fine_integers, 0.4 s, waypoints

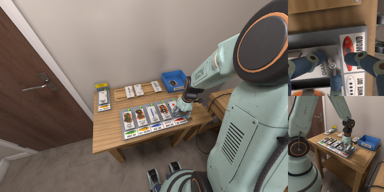R 320 -124 35, 0 0 -100, -79 61 0, 32, tips 0 -26 148, 19 11 147, -20 11 146. Base. Head -16 50. Camera 48 188 621, 62 -18 -77, -28 -96 0
32034,-12375,3500,13864,-28168,-26,3180,0,-2644,14795,1948,1108,14678,-1976,1147,14647,0,0,0,-2787,8723

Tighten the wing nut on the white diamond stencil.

32665,-12347,3500,13872,-28193,56,2952,0,-2327,14700,1981,1116,14689,-1957,1188,14677,-11,16,1,-2806,8701
